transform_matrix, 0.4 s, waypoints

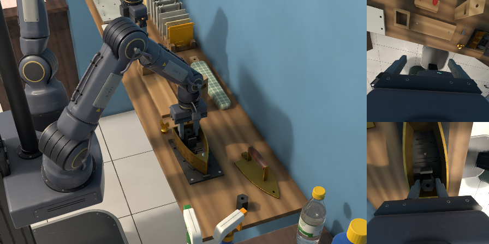R 467 -104 876, 0 0 -100, -100 4 0, 39. L 401 200 1103, 0 0 -100, 11 -99 0, 110. Base. Camera -12 -1250 2018, 28 70 -66, 93 -38 -1
right matrix: -0.037 -0.999 -0.004 0.467 -0.999 0.037 0.003 -0.104 -0.003 0.004 -1.000 0.876; gripper: 0.039
left matrix: 0.993 0.115 -0.003 0.401 0.115 -0.993 -0.001 0.200 -0.003 0.001 -1.000 1.103; gripper: 0.110
base: 0.000 0.000 0.000

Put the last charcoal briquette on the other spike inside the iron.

right matrix: -0.051 -0.999 0.002 0.467 -0.999 0.051 -0.002 -0.104 0.002 -0.002 -1.000 0.916
